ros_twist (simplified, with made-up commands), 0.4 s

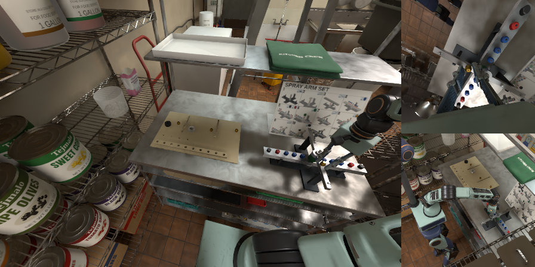R 428 -271 142, 0 0 -100, 71 70 0, 25. Base. Camera -4 154 678, 65 16 -75, 24 -97 0

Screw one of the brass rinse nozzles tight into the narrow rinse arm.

twist: {linear: {x: 0.001, y: 0.001, z: 0.000}, angular: {x: 0.00, y: 0.00, z: 0.04}}
gripper: {position: 0.000}
cmd_vel: {linear: {x: 0.000, y: 0.000}, angular: {z: 0.000}}
